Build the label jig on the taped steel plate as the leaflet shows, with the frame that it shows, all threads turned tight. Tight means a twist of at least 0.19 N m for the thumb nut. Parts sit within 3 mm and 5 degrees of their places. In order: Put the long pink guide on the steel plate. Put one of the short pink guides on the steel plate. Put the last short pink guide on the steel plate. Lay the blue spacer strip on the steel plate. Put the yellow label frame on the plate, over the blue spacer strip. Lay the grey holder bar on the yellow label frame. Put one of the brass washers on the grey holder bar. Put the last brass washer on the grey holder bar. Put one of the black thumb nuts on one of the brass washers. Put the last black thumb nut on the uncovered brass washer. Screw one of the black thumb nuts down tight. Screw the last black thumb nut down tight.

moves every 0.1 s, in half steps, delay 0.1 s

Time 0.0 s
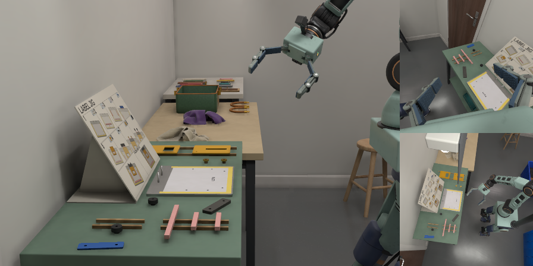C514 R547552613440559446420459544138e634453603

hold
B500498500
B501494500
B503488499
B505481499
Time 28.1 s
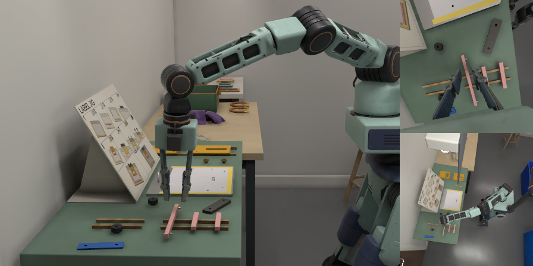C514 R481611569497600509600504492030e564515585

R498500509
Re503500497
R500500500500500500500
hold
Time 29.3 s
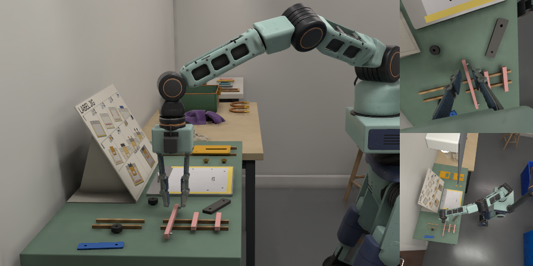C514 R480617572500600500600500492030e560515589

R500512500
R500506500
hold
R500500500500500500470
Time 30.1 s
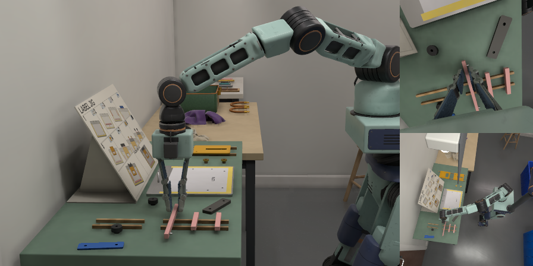C514 R480620572500600500600500492010e560516589

hold
R500498500
R500494500
R500488500
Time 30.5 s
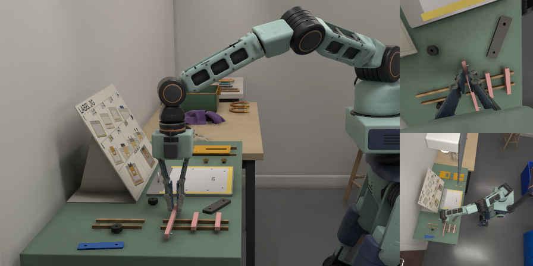C514 R480619572500600500600500492009e560516589

R500486500
R500486500
hold
hold
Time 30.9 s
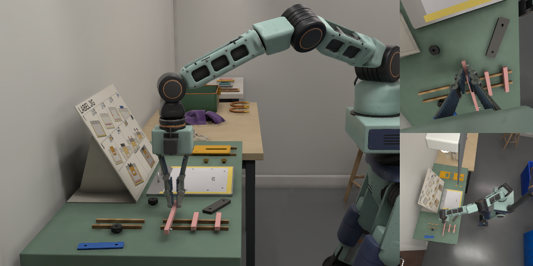C514 R480617572500600500600500492009e560515589

hold
R500500500499500504500
R502498499500500513500
R504496499501500525500e550460466
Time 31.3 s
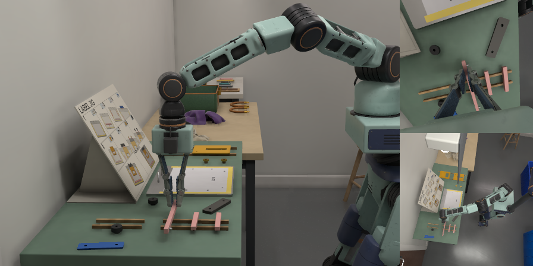C514 R480617572499600500600501492009e561514589

R506496498504500534500
R506498498506500540500
R506498498505500544500
R506498500503500545500
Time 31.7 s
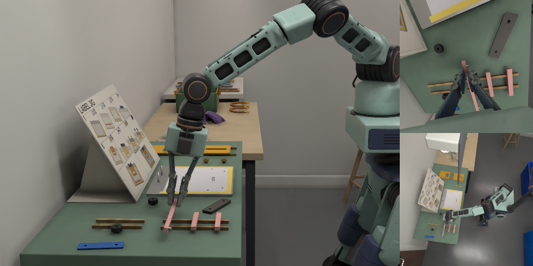C514 R481616572476597501597524492009e573504581

R506498500505500544500
R506502498505500544500
R505500496505500544500
R504502499503500545500
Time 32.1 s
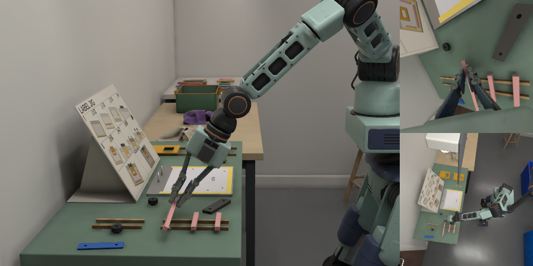C514 R483616572445584504583555494009e587500574

R504504501503500543500
R504508501502500535500
R502510499502500527500
R499510498502502514500
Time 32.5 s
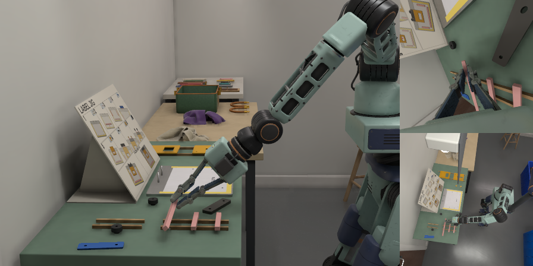C514 R484617571423563505563578495009e596507566

R500510500502502506500
hold
hold
hold
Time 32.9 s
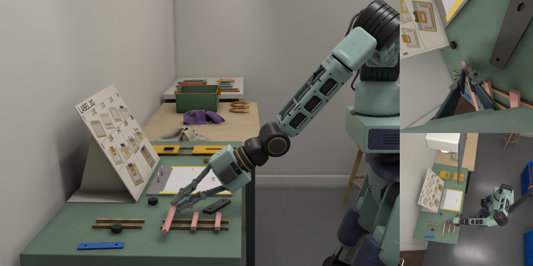C514 R484619571418557507557582496009e599513563

R499502498
R499506498
R500508500
R500510500
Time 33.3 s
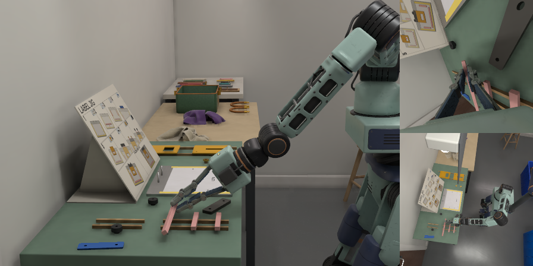C514 R484620571418557507557582496009e599513562

R500510500
R500510500
R500508500
R500510500
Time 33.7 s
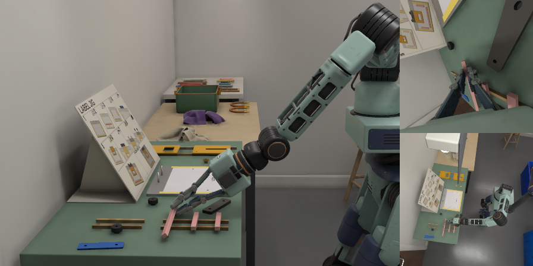C514 R484621571418557506557582495009e598515562

R500500500
hold
hold
hold
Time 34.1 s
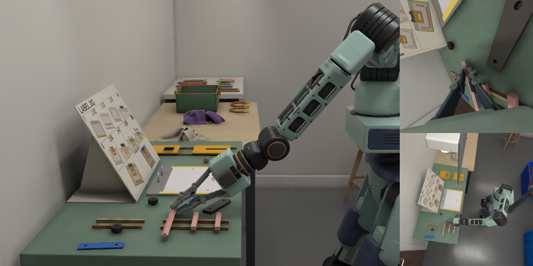C514 R484621571418557506557582495009e598515562

hold
hold
R500500500500498500510
R500500500500498500508
hold
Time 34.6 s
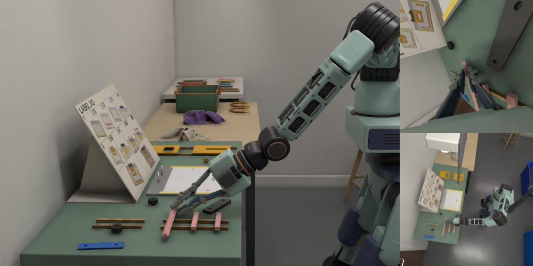C514 R484622571418557506557582496015e598514563

hold
R502498499
hold
R504496499
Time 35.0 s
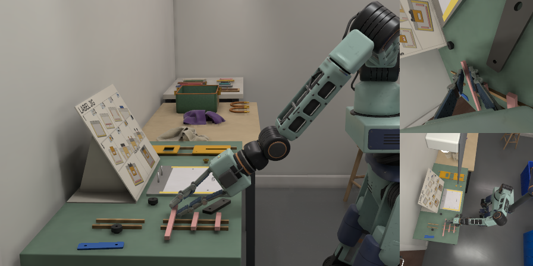C514 R484621571418557506557582496017e598514563

R506496500
R506494500
R506492500
R508486500
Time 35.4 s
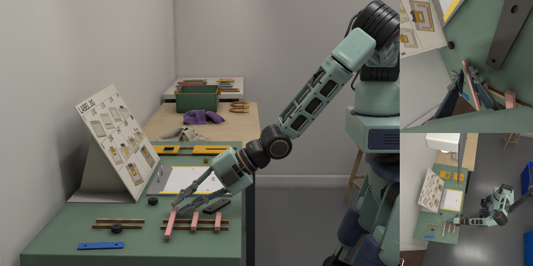C514 R485620571418557506557582496017e599513563

R508474500
R508464500
R508460500
R506462498
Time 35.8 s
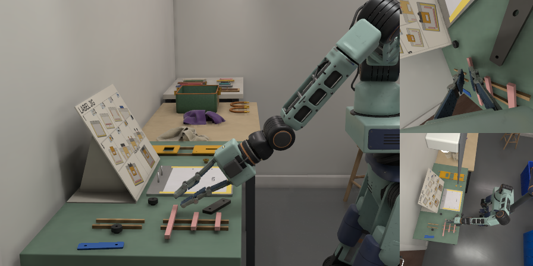C514 R487614571418557506557582496017e602509563

R504470499
R502482501
hold
hold
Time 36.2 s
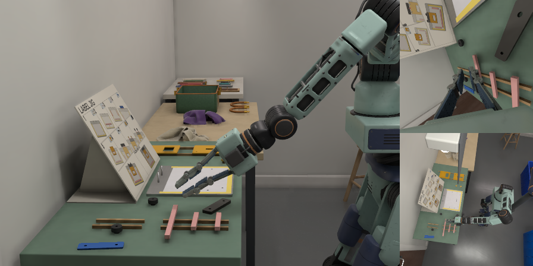C514 R488608571418557506557582496017e605504565

hold
R500500500502496499500
R498498501506488500500
R496498501515474500500
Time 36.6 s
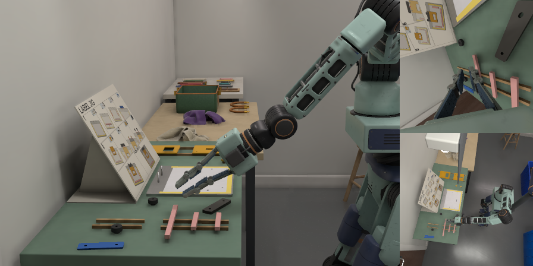C514 R488609571418557504557582498017e605504565

R496498499521462500500
R493498498523456501500
R493498496523452501500
R494498495524450503500
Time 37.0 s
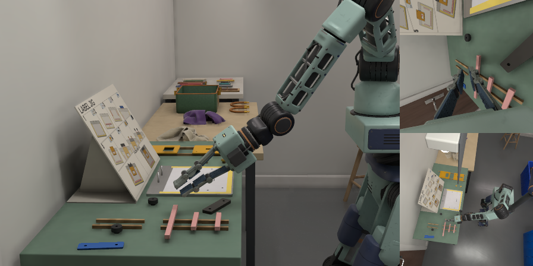C514 R487608571419557490553580527017e595497572

R495498497526450503500
R495500497525452505500
R495500497523452508500
R495500497523450508500
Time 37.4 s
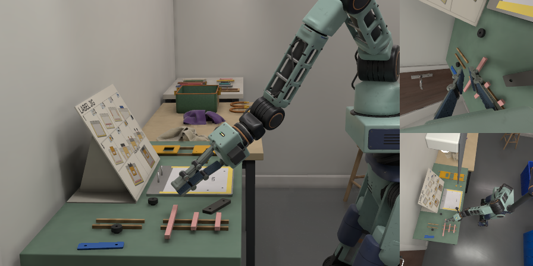C514 R486608570424558471534574558017e586493580

R495498497524450510500
R496500499522452512500
R495502497522452512500
R495500497521450513500
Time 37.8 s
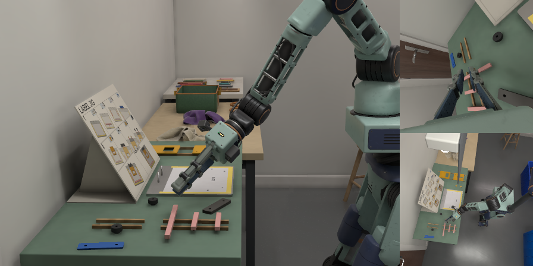C514 R485608569433559454503563578017e578493585

R495500497519450515500
R495500497519450515500
R497502497520450517500
R498500499516450518500
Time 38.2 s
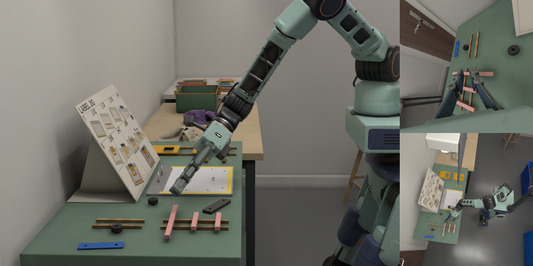C514 R484608568447560440466549580017e572496589

R497502497514452519500
R495502497515452521500
R497502497515450521500
R496500499513450521500
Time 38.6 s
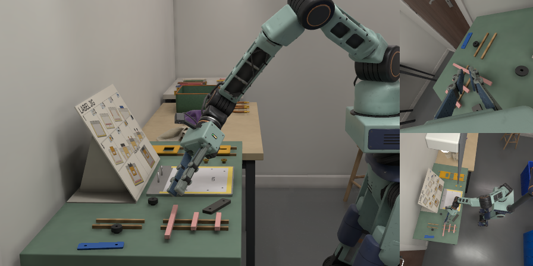C514 R483608568462561430432532565017e566501591

R495502497511450522519
R495502497509450522500
R497502497507450523500
R498502499506454521500
